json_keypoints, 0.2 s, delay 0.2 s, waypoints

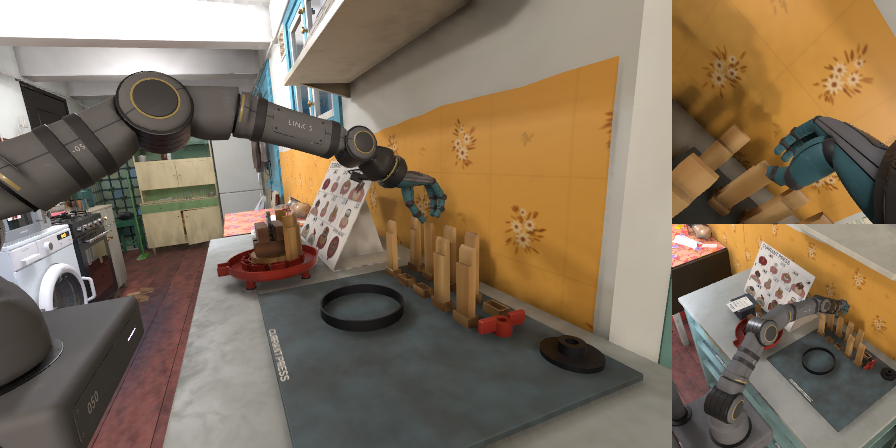R 737 137 149, 31 0 -95, 95 1 31, 16, tips 13 25 104, 18 54 105, 3 54 105. Base. Camera 356 -433 282, 29 93 -20, 95 -31 -8
{"arm": {"points": [700.4, 137.1, 262.9, 719.6, 136.4, 143.0, 754.3, 136.6, 154.1], "thumb": [12.7, 24.8, 104.1], "index": [18.2, 53.8, 105.1], "middle": [3.4, 53.9, 104.8]}, "base": [0.0, 0.0, 0.000]}

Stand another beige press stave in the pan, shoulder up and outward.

{"arm": {"points": [700.1, 136.1, 257.3, 718.0, 136.5, 137.1, 755.0, 136.7, 148.9], "thumb": [12.7, 22.8, 104.1], "index": [18.2, 55.8, 105.1], "middle": [3.4, 55.9, 104.8]}, "base": [0.0, -1.0, 0.000]}
